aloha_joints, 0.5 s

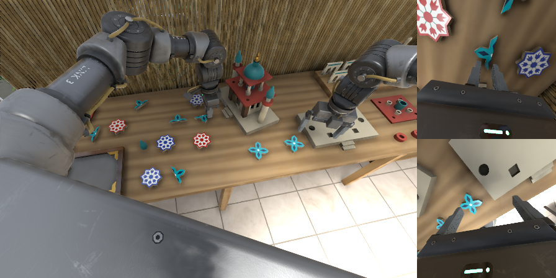R joints 98 21 -124 78 -61 13 -35, 601 -241 87, 0 0 -100, 5 -100 0, 110. L joints 86 12 -112 61 -68 8 85, 617 174 33, -1 0 -100, 83 56 -1, 24. Torso joints 718. Base. Head 17 57. Camera 117 21 640, 51 16 -84, 30 -96 0
[1.493, 0.207, -1.956, 1.060, -1.184, 0.136, 1.490, 0.22, 1.706, 0.371, -2.165, 1.363, -1.059, 0.232, -0.608, 1.00, 0.718, 0.000, 0.000, 0.000, 0.300, 1.002]

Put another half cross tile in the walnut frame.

[1.479, 0.208, -1.961, 1.048, -1.172, 0.131, 1.480, 0.22, 1.706, 0.371, -2.165, 1.363, -1.059, 0.232, -0.608, 1.00, 0.718, 0.000, 0.000, -0.001, 0.300, 1.000]
